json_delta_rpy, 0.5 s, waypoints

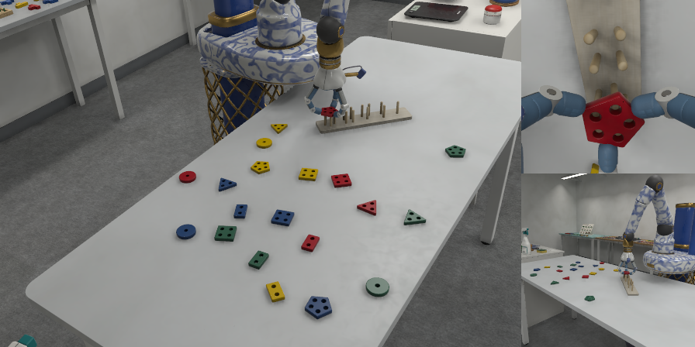R 334 -71 47, -1 0 -100, 38 -92 0, 44, tips 0 -30 136, 26 15 134, -26 15 134. Base. Camera 1299 -1120 833, -64 51 -57, 66 75 -7

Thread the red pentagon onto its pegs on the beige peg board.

{"arm": {"position": {"x": -0.6, "y": 0.8, "z": -13.1}, "grip": 0.20, "thumb": {"thumb_x": 0.0, "thumb_y": 5.5, "thumb_z": -2.1}, "index": {"index_x": -8.0, "index_y": -4.5, "index_z": -3.6}, "middle": {"middle_x": 8.4, "middle_y": -4.5, "middle_z": -3.2}}, "base": {"forward": 0.1, "left": 0.0, "turn_left": 0.0}}
